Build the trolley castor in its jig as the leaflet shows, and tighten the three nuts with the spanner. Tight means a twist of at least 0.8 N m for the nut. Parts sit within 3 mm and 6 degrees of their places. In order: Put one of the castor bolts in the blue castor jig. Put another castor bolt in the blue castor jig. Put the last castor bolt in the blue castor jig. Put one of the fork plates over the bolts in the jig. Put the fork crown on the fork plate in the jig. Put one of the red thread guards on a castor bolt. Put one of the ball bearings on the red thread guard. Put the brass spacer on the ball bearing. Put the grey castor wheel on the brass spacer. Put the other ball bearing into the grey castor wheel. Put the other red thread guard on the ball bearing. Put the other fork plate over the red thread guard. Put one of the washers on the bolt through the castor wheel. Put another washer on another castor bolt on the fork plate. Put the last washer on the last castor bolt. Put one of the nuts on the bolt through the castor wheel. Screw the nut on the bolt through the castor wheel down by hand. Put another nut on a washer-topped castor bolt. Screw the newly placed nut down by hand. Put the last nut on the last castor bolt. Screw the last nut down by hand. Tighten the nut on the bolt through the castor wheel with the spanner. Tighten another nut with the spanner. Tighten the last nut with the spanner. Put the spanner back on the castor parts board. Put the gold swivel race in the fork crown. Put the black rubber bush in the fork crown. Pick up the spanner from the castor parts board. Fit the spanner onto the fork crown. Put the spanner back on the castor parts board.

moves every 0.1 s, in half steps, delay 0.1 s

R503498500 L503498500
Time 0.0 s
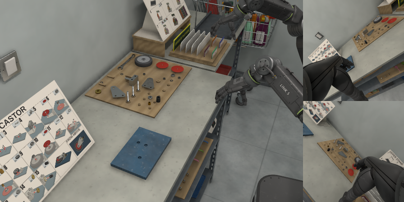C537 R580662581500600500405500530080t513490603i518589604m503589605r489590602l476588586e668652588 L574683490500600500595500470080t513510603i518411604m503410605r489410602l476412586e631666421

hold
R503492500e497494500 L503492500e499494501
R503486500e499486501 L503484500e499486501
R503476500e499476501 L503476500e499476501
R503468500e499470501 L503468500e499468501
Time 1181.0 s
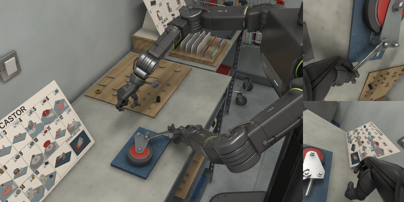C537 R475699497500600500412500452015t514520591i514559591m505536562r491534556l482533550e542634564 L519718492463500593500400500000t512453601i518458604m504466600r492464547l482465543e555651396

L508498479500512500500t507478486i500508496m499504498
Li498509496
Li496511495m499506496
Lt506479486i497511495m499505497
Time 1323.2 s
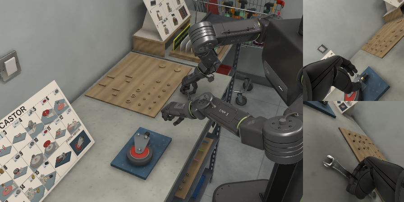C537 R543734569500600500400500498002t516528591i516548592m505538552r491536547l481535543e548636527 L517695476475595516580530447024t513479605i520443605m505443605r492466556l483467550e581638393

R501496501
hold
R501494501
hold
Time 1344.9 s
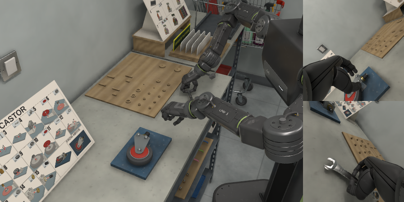C537 R543730568500600500401500489002t514527591i516547591m506537555r492535550l482534545e602651627 L517695476475596516580530447024t513479605i520443605m505443605r492466556l483467550e581638393

Ri501493497m500501498r500501498l500501499
hold
hold
R499494496499502499500 L503498500t500494500i500505500m500505500
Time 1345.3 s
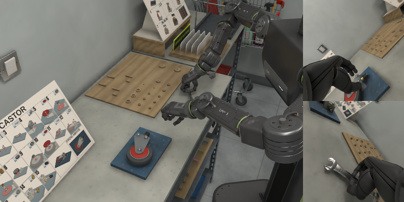C537 R543730568500600500401500489003t514527591i516546591m506538553r492536548l482535544e602651627 L517695476475596516580530447024t513479605i520443605m505443605r492466556l483467550e581638393

R493490493499506499500
R488486487499510499500 L504496502498504504500t500495500i500505500m500505500
R485484484497512497500 L504496502495510507500t501492498i500504499m500503499r500500499
R484482482497512497500e483516493 L504496504489518512500t500499500i500501500m500501500r499500500
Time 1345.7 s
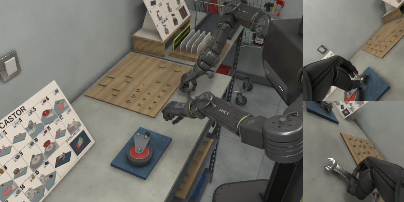C537 R542728566501600499400501493003t514527591i516546591m506538553r492536548l482535544e602652627 L517695477474595516579530446012t513473605i520448605m505448605r492466556l483467550e581638393

R483480481497514497500t501510494i501495498m500500499l500500499e477518489 L504496504485524516500
R483478478497516497500 L505496506479530521500
R482478476499516496500 L507498505476534524500
R480478475498516494500 L508498506474538528500
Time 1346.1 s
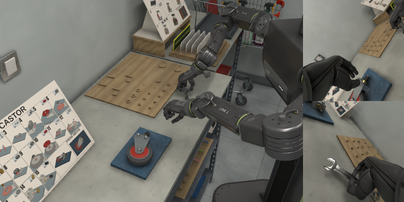C537 R539725563503600497400503502002t514527591i516546591m506538552r492536547l481535543e598655626 L517694478466594510566531432011t513472605i520448605m505449605r491466555l482467550e581636394

R478478475496518496500 L508500506473542529500
R476478473496520496500 L507500505470544532500
R474478470496520496500 L507502505468546533500
R475478466498522494500 L507504505468548536500
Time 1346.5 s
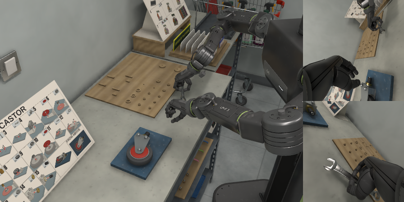C537 R534721558506600495401507513002t514527591i516546591m506538552r492536547l481535543e594660623 L518694479451587505540527413011t513473605i520448605m505449605r491466556l482467550e580633395

R474478462498522494500e450528467 L508508506466550538500
R474480456495522494500e433496466 L508510506466550540500
R473482454495522494500e416456468 L508510506463550543500
R473482457495524494500e409434463 L507512505462552544500
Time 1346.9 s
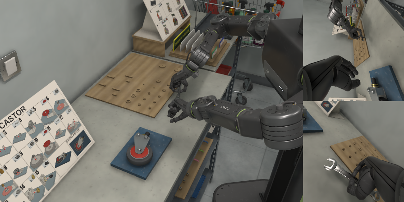C537 R530718551509599491404511526002t514527591i516546591m506538552r492536547l481535543e585665617 L518696480433574505507513401011t513473605i520448605m505449605r491466556l482467550e579630396

R471480459498524494500e412430458 L505512503463552546500
R473482457498524494500e419436451 L505514503463552546500
R475484453498524494500e425444446 L507516502462552547500
R473488452496524493500e431452440 L507516502460552549500
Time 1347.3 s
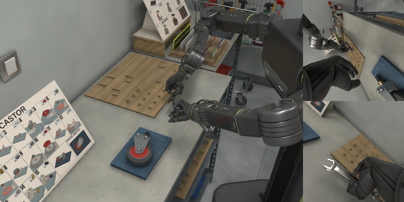C537 R525716543511598487409516539002t514527591i516546591m506538552r492536547l481535543e570653610 L518697481418555514475487404011t513473605i520448605m505449605r491466556l482467550e578629397

R472488450496524493500e439460439 L507518502461552550500
R472490447496524493500e443466436 L505518503461550550500
R472492447496524496500e449474433 L505520503461550550500
R475494445495524494500t502510494i500495499e453478432 L505520503461548550500
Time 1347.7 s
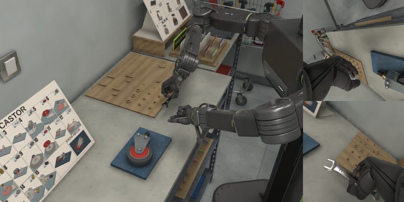C537 R520714534514598483417521552002t514527591i516546591m506538552r492536547l481535543e559646600 L519700482411534531456454423011t513473605i520448605m505449605r491466556l482467550e577629399

R475496445495524494500e459478435 L503520503464546550500
R475496445495524494500e462476432 L503522503464544550500
R475498445498522494500e465476430 L501522501466542549500
R477500443498522494500e468478427 L501522501467542548500
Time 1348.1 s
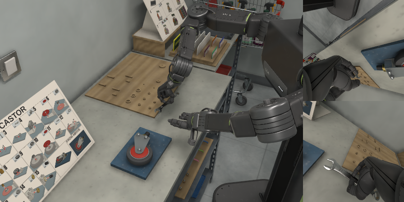C537 R515714524515596478427525563003t514527591i515547592m506538552r492536547l481535543e551642588 L519703483415516550456426450011t513473605i520448605m505449605r491466556l482467550e575630401

R479502443496520496500e472478426 L500522500469540546500
R481504445496520496500e476480428 L499522501470536545500
R482504446496520496500e480484429 L500522503470534542500
R483504451496518496500e483486430 L501520504472532541500
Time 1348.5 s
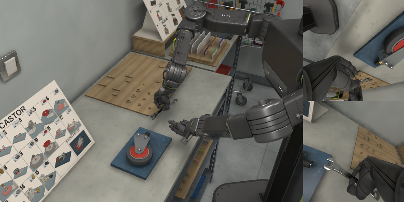C537 R511715514515595474436529571003t514527591i515547592m506538552r492536547l481535543e546638575 L519707484427505568471408475011t513473605i520448605m505449605r491466556l482467550e573632403

R485504452496518496500e486488430 L501520504475530538500
R486504454497516497500e490490434 L501520504477526534500
R487506455497516497500e493490434 L501520504480522531500e488512516
R488506460497514497500e495492440 L501518504484518525500e492518509
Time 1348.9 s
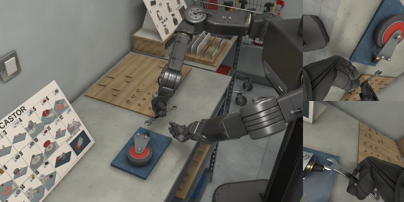C537 R508716505515595471445532577003t514527591i515547592m506538552r492536547l481535543e544635563 L519711485440501580490401494011t513473605i520448605m505449605r491466556l482467550e571632406

R488506465497512497500e498498449 L503518503490512516500e496522504
R491504468497512497500 L503516503e500524497
R493504474497510500500 L504514504498502504500e500524497
R497502484 Le502520496
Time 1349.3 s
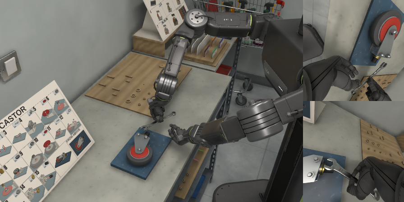C537 R505717498515594468452535581003t514527591i515547592m506538552r492536547l481535543e543634554 L519714485445500584500400500011t513473605i520448605m505449605r491466556l482467550e569635407

R499500493
L504500502
R503498500500500500500
hold
hold
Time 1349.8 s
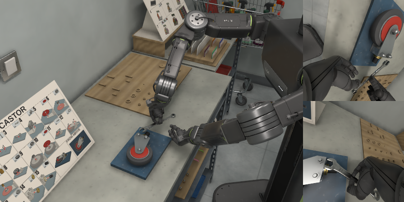C537 R505718497514594468454535581003t514527591i515547592m506538552r492536547l481535543e543635551 L519715486445500584500400500011t513473605i520448605m505449605r491466556l482467550e570637407

hold
R503500503 L503498503
R501500504 L501498504
hold
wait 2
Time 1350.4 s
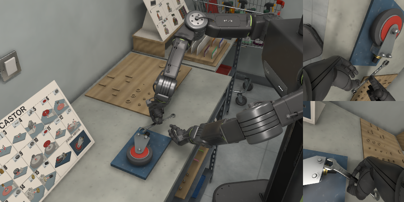C537 R505718497514594468454535581003t514527591i515547592m506538552r492536547l481535543e543635551 L519715486445500584500400500011t513473605i520448605m505449605r491466556l482467550e570637407

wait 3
R504500496508506506500
R505504490513510512500
R501506489512510511500
R496506490
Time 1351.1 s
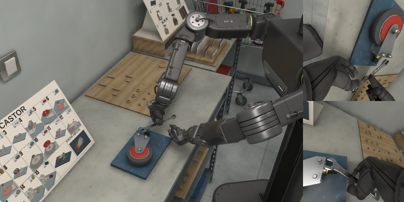C537 R505719496509596472455529585003t514527591i515547592m506538552r492536547l481535543e543635549 L519715486445500584500400500011t513473605i520448605m505449605r491466556l482467550e570637407

R493504493
R495502494
R497500497
hold
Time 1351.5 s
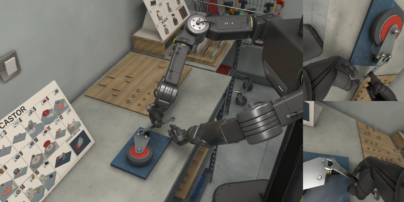C537 R503720494507596473457527586003t514527591i515547592m506538552r492536547l481535543e543637545 L519715486445500584500400500011t513473605i520448605m505449605r491466556l482467550e570637407

hold
hold
R501498501
hold
hold
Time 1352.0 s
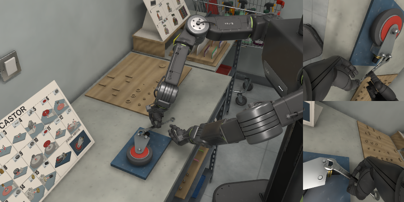C537 R503720494507596473456527586003t514527591i515547592m506538552r492536547l481535543e543637545 L519715486445500584500400500011t513473605i520448605m505449605r491466556l482467550e570637407

R500498500501498501500
R499498499
R496500498
R495500497
R496500496
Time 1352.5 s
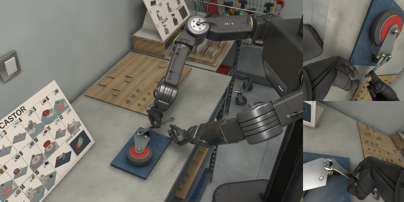C537 R503720494507596474456526586003t514527591i515547592m506538552r492536547l481535543e544637544 L519715486445500584500400500011t513473605i520448605m505449605r491466556l482467550e570637407

R496498496
R496500496
R497500497t502510494i501494497
R497500497
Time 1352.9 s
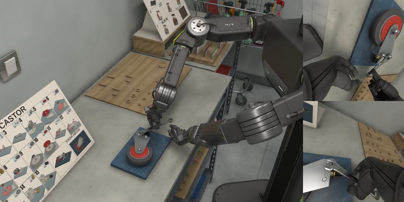C537 R501720493507596474456526586003t514527591i515547592m506538552r492536547l481535543e544638543 L519715486445500584500400500011t513473605i520448605m505449605r491466556l482467550e570637407

R499498496
R500498497
hold
hold
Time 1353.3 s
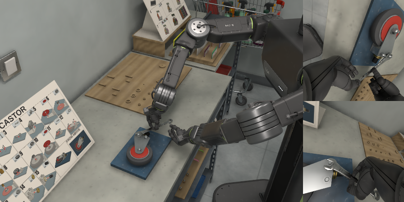C537 R501720492507596474456526586003t514527591i515547592m506538552r492536547l481535543e544639542 L519715486445500584500400500011t513473605i520448605m505449605r491466556l482467550e570637407

L498502507500502500500t500502500i500499500m500499500
L493506514
L490510519500504500500m500499500
L489512523500504500500m500499500
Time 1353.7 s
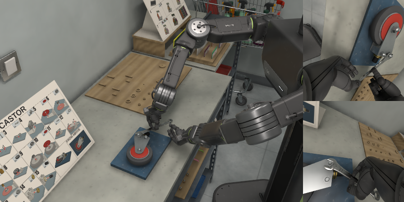C537 R501720492507596474456526586003t514527591i515547592m506538552r492536547l481535543e544639542 L518716487446500584500400500014t513474605i520448605m505448605r491466556l482467550e569638407

L487512525500504500500
L487512525500504500500
L487510522499504501500
L490508519
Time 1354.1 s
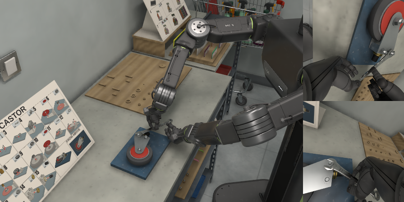C537 R501720492507596474456526586003t514527591i515547592m506538552r492536547l481535543e544639542 L516718491449500586500400500014t513474605i520447605m505447605r491466556l482467550e568642410

L494504511500502500500
hold
hold
hold
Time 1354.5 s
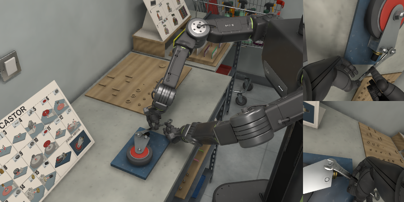C537 R501720492507596474456526586003t514527591i515547592m506538552r492536547l481535543e544639542 L514719493450500586500400500014t513474605i520447606m505447605r491466556l482467550e567644411

L500498506
L495498512
L492498521
L490498522
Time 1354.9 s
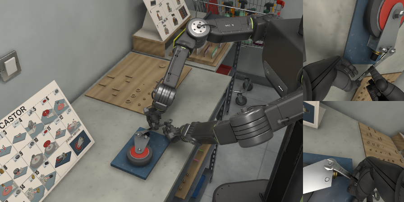C537 R501720492507596474456526586003t514527591i515547592m506538552r492536547l481535543e544639542 L514719494450500586500400500014t513474605i520447605m505447605r491466556l482467550e567645412

L492496521
L492496518
L492492515
L492490515t500498500i500501500m500502500
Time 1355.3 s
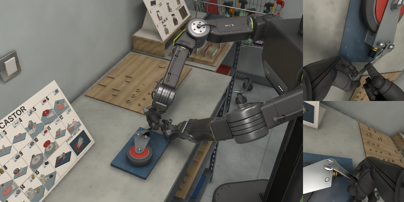C537 R501720492507596474456526586003t514527591i515547592m506538552r492536547l481535543e544639542 L511719498450500586500400500014t513474605i520447605m505447605r491466556l482467550e565645415

L495488515t500495499i500503499m500502499
L496490514t500498500i500501500m500501500
hold
L500496506
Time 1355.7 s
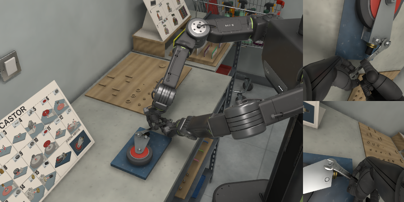C537 R501720492507596474456526586003t514527591i515547592m506538552r492536547l481535543e544639542 L510717500450500586500400500010t513471604i520449605m505448605r491466556l482467550e564643418

Lt500502500
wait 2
L504498502t500503501
L505498503
L508498503
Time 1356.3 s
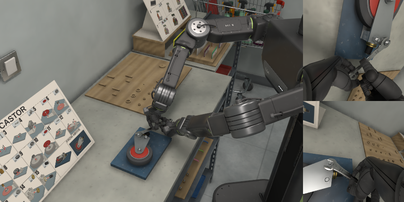C537 R501720492507596474456526586003t514527591i515547592m506538552r492536547l481535543e544639542 L510717500450500586500400500011t512472604i520449605m505448605r491466556l482467550e564643418

L508498503t501502501
Lt501500500
Lt500499500
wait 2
Rt501505497i500497498
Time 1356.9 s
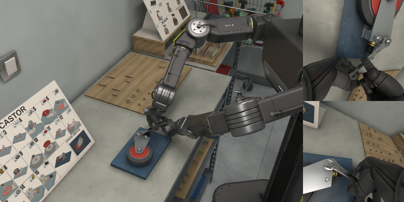C537 R501720492507596474456526586003t514527591i515547592m506538552r492536547l481535543e544639542 L511717501450500586500400500012t513473605i520449605m505448605r491466556l482467550e563642419

Rt501500500i500499500
Rt500499500i500501500
Rt500498500i500502500
Rt500498500i500502500
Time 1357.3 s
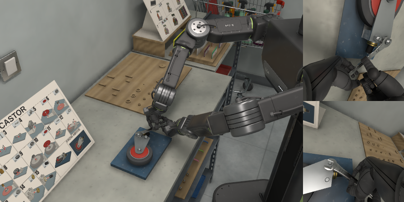C537 R501720492507596474456526586004t515526591i515548592m506538552r492536547l481535543e544639542 L511717501450500586500400500012t513473605i520449606m505448605r491466556l482467550e563642419

Rt500496500i500504500m500500501r500500501l500500501
Rt500496500i499507500m500499504l500499503
Rt500498499m500498506r500498505l500499502 L503498503i500501500
Rm500499506r500499504l501498504
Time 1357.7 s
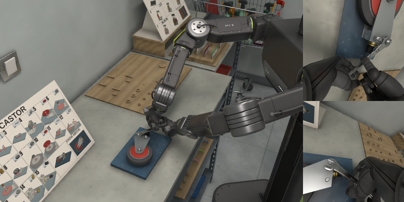C537 R501720492507596474456526586011t514522591i515554592m506537555r492536549l481534545e544639542 L511717501450500586500400500012t513473605i520448606m505448605r491466556l482467550e563642419

Rt500501500m500500505r500499502l500500503
Rm500500504r500500502 Li500501499
Ri500500499l500500501
Rl500500501
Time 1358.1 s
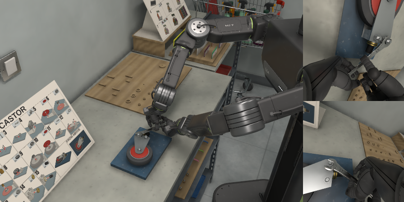C537 R501720492507596474456526586011t514523591i514556592m506536562r492534553l481534548e544639542 L511717501450500586500400500012t512473605i520449605m505448605r491466556l482467550e563642419

Rr500499502l501499502
hold
Rr500500502
hold
R501496501
R500490500
R500482500 Li500500501
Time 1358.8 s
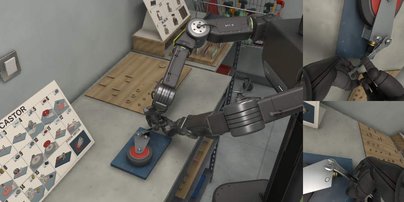C537 R501720492507596474456526586010t514523591i514556591m506536562r492534556l482533550e544639542 L511717501450500586500400500012t512473605i520449605m505448605r491466556l482467550e563642419

R499476499
R496470498
R496468498
R496470498
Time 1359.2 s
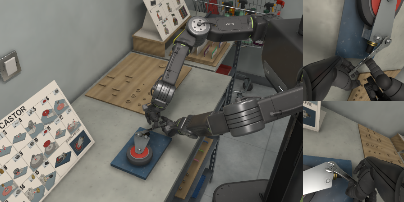C537 R500716491507596474456526586010t514523591i514556591m506536562r492534556l482533550e544637542 L511717501450500586500400500012t512473605i520448606m505448605r491466556l482467550e563642419

R497476500
Li500501499
hold
hold
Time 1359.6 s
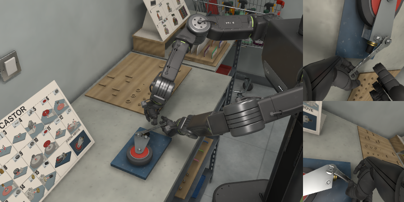C537 R499712491507596474456526586010t514523591i514556591m506536562r492534556l482533550e544635542 L511717501450500586500400500012t512473605i520449605m505448605r491466556l482467550e563642419

R503498500
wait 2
Lt500493499i500505500m500505500
L501496504i500499500
L501498504t500494500i500499500m500505500
Lt500496500m500505500
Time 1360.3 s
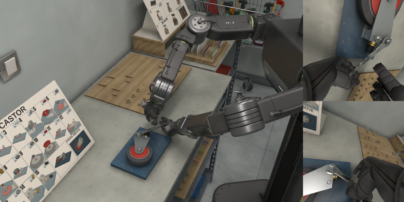C537 R499712491507596474456526586010t514523591i514556591m506536562r492534556l482533550e544635542 L511717501450500586500400500004t513468604i520451605m505452605r491466556l482467550e563642419

L506500498500506500500t500496500m500505500
L509500492500512500500t501495498i499504499m500502498r500500499
L512502487500516500500t502486493i498508497m499506495r500500498l500500498
L511502482499518501500t503478487i498512495m499510493r500500497
